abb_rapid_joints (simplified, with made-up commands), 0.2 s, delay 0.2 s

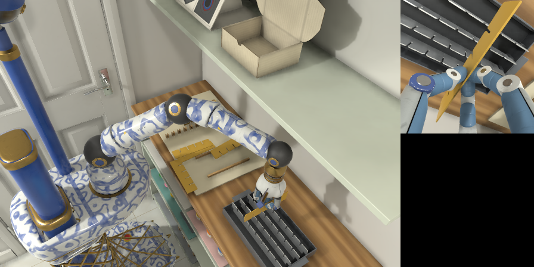R joints 29 54 -50 61 38 81 -155, 423 -458 151, -1 1 -100, 11 99 1, 0, tips 0 -8 147, 5 4 146, -6 4 146. Torso joints 540. Base. Camera -113 -831 1126, 41 56 -72, 80 -60 -1
MoveAbsJ [28.6,53.9,-49.6,60.9,38.5,80.8,-154.6], v10, fine, tool0;
g_MoveTo 0.0;
Set_thumb [0.0,-8.2,146.5];
Set_index [4.9,4.3,146.2];
Set_middle [-6.0,4.4,145.9];
Set_torso [540.1];
Set_base [0.0,0.0,0.0];

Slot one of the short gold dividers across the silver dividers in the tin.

MoveAbsJ [33.4,58.3,-47.9,55.2,39.9,80.5,-155.1], v150, fine, tool0;
g_MoveTo 10.7;
Set_thumb [0.0,8.2,137.1];
Set_index [-14.4,-8.2,131.8];
Set_middle [12.9,-7.1,131.9];
